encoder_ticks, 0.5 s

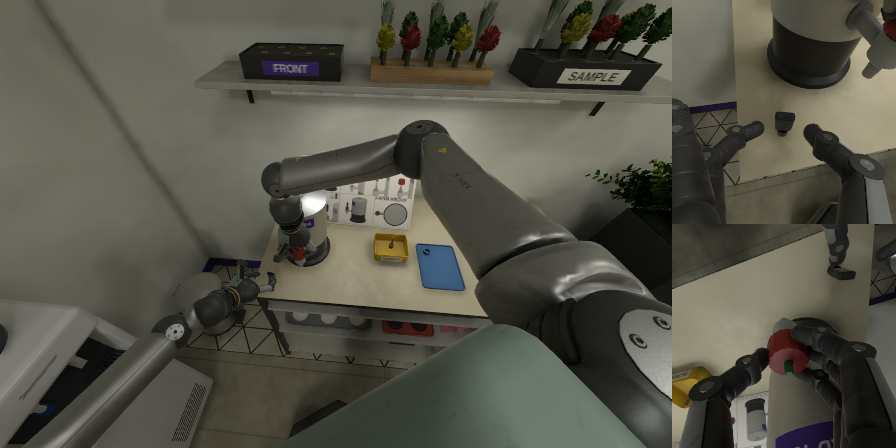R joints 91 20 -108 87 -73 -8 110, 583 -116 170, 15 -8 -99, 68 73 4, 32, tips 0 -22 144, 23 16 145, 0 28 148, -23 17 145. L joints 29 34 -60 94 -18 -25 139, 596 15 85, 57 -55 -61, -69 -72 1, 39, tips 0 29 145, 23 -96 135, 0 -28 146, -23 -103 129. Torso joints 854. Base. Head -25 47. Camera 128 -33 780, 62 -28 -73, -42 -91 0
3080,2277,820,3035,1215,1954,3297,32,0,-22,144,23,16,145,0,28,148,-23,17,145,2381,2431,1369,3115,1838,1761,3629,39,0,29,145,23,-96,135,0,-28,146,-23,-103,129,854,0,0,2048,1769,2581

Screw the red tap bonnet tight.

3075,2279,828,3034,1214,1949,3609,18,0,-12,141,23,14,144,0,14,144,-23,16,144,2381,2430,1369,3114,1837,1762,3629,39,0,29,145,23,-100,132,0,-28,146,-23,-103,129,853,0,0,2048,1769,2581
